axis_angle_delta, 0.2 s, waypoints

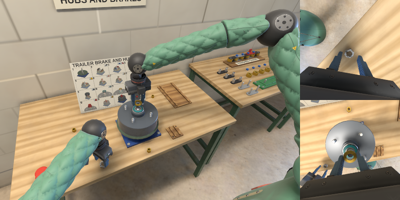R 678 241 207, 0 0 -100, 6 -100 0, 39. L 524 467 47, 0 0 -100, 82 57 0, 46. Base. Camera 98 456 757, 68 -33 -66, -39 -92 6

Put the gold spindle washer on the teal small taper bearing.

right position: 0.0 -0.1 -0.3; rotation: 0.71 -0.60 -0.36 0.1; gripper: 2.9
left position: 0.0 0.0 0.0
base: 0.0 0.0 0.0
